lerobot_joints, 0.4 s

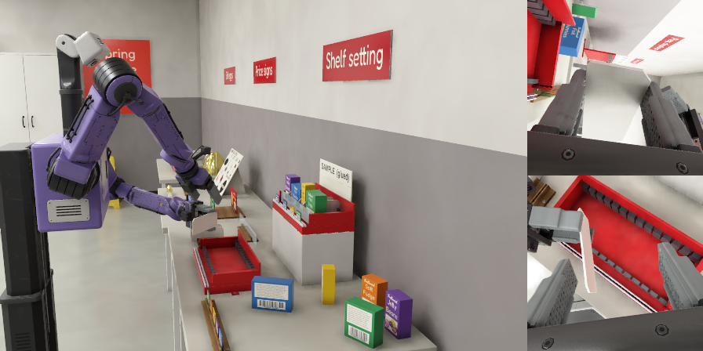R joints 156 25 36 134 84 18 53, 439 -31 281, 46 45 -77, 70 -71 0, 80. L joints 8 57 140 119 152 19 -26, 463 74 178, 48 -88 0, 0 0 100, 54. Torso joints 788. Base. Camera 258 -1559 628, 23 96 -18, 97 -23 0
{"right_j1.pos": 156.3, "right_j2.pos": 25.1, "right_j3.pos": 36.1, "right_j4.pos": 133.8, "right_j5.pos": 84.1, "right_j6.pos": 18.4, "right_j7.pos": 53.2, "right_grip.pos": 85, "left_j1.pos": 8.0, "left_j2.pos": 56.7, "left_j3.pos": 140.4, "left_j4.pos": 119.0, "left_j5.pos": 152.1, "left_j6.pos": 19.3, "left_j7.pos": -25.7, "left_grip.pos": 57, "t1.pos": 787.6, "forward.pos": 0.0, "left.pos": 0.0, "turn_left.pos": 0.0}

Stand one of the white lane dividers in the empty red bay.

{"right_j1.pos": 141.9, "right_j2.pos": 18.7, "right_j3.pos": 45.0, "right_j4.pos": 129.7, "right_j5.pos": 56.8, "right_j6.pos": 27.2, "right_j7.pos": 76.9, "right_grip.pos": 40, "left_j1.pos": 8.0, "left_j2.pos": 56.7, "left_j3.pos": 140.4, "left_j4.pos": 119.1, "left_j5.pos": 152.2, "left_j6.pos": 19.2, "left_j7.pos": -25.7, "left_grip.pos": 47, "t1.pos": 787.1, "forward.pos": -0.1, "left.pos": 0.0, "turn_left.pos": 0.0}
